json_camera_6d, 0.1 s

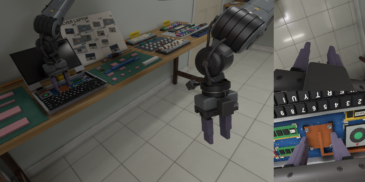R -372 -30 854, 8 83 55, -69 44 -57, 51. L 219 122 468, 16 95 27, -96 21 -18, 41. Base. Camera 446, -8 -83 -55
{"right": {"position": [-0.372, -0.030, 0.854], "rotation": [0.715, 0.333, -0.614, -0.694, 0.444, -0.567], "gripper": 0.051}, "left": {"position": [0.219, 0.122, 0.468], "rotation": [0.227, 0.233, -0.946, -0.961, 0.214, -0.178], "gripper": 0.041}, "base": [0.000, 0.000, 0.000]}

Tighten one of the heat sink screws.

{"right": {"position": [-0.372, -0.038, 0.861], "rotation": [0.795, 0.277, -0.541, -0.601, 0.481, -0.638], "gripper": 0.031}, "left": {"position": [0.219, 0.122, 0.468], "rotation": [0.227, 0.233, -0.946, -0.960, 0.214, -0.178], "gripper": 0.041}, "base": [0.000, 0.000, 0.000]}
